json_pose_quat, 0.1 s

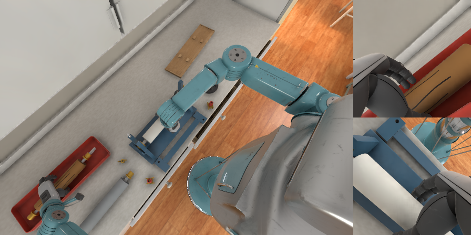R 488 10 100, 71 0 -71, -71 -1 -71, 62, tips 15 8 124, 21 85 126, 4 85 125. L 667 490 38, 29 -5 -96, -96 0 -29, 60, tips 15 -10 124, 21 -84 125, 4 -85 125. Base. Camera 289 176 801, 21 -29 -93, -79 -61 1
{"right": {"position": [0.488, 0.010, 0.100], "rotation": [0.268, -0.658, 0.649, -0.272], "gripper": 0.062, "thumb": [0.015, 0.008, 0.124], "index": [0.021, 0.085, 0.126], "middle": [0.004, 0.085, 0.125]}, "left": {"position": [0.667, 0.490, 0.038], "rotation": [0.087, -0.697, 0.702, -0.121], "gripper": 0.060, "thumb": [0.015, -0.010, 0.124], "index": [0.021, -0.084, 0.125], "middle": [0.004, -0.085, 0.125]}, "base": [0.000, 0.000, 0.000]}

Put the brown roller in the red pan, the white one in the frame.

{"right": {"position": [0.484, 0.010, 0.104], "gripper": 0.061, "thumb": [0.015, 0.009, 0.124], "middle": [0.004, 0.086, 0.125]}, "left": {"position": [0.666, 0.490, 0.037], "gripper": 0.062, "thumb": [0.015, -0.007, 0.124], "index": [0.021, -0.085, 0.125], "middle": [0.004, -0.085, 0.126]}}
